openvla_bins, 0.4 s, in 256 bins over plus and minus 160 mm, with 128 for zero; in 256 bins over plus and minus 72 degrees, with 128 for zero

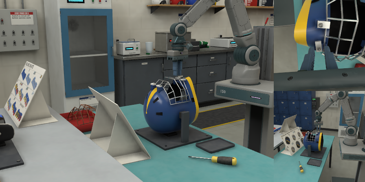R 212 -94 1628, 1 98 22, -77 15 -62, 20. Base. Camera 1331, -1 -98 -22

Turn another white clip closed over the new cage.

129 137 131 128 128 128 47 128 128 128
